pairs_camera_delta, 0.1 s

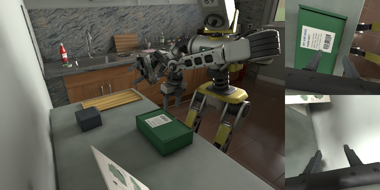R -44 -87 794, -60 54 -59, -25 -83 -50, 61. L 137 51 817, -2 85 53, 88 -24 41, 56. Base. Camera 549, -6 -90 -42

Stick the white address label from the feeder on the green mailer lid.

R: position x=+0 y=+0 z=+0 rotation rx=+0.0 ry=+0.0 rz=+0.0 grip=+12 | L: position x=+28 y=-20 z=-26 rotation rx=+0.0 ry=+0.2 rz=-0.2 grip=+14 | base forward=+0 left=+0 turn_left=+0.0
